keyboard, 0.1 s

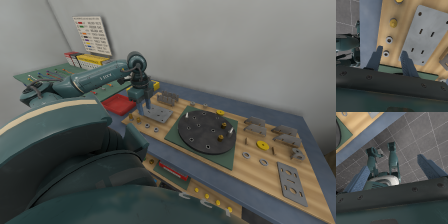R 325 99 -42, 0 100 0, 66 0 -76, 110. L -107 326 407, 1 100 -1, 48 0 88, 42. Base. Head 49 40. Camera 442, 0 64 77, 100 0 0

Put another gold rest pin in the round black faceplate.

L> a12 f9 w4
